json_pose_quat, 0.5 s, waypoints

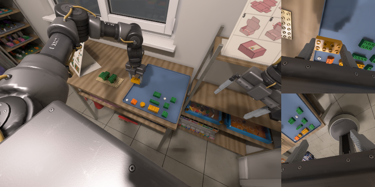R 468 -131 286, -5 21 -98, -32 -93 -19, 110. L 550 329 94, 1 0 -100, 12 -99 0, 62. Camera 115 38 621, 53 31 -79, 51 -86 0
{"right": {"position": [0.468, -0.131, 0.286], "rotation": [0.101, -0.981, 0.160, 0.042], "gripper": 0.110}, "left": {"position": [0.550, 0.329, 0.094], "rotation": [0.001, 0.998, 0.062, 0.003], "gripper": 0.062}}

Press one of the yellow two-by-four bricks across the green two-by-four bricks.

{"left": {"position": [0.512, 0.517, 0.110], "rotation": [-0.002, 0.999, 0.048, 0.001], "gripper": 0.052}}
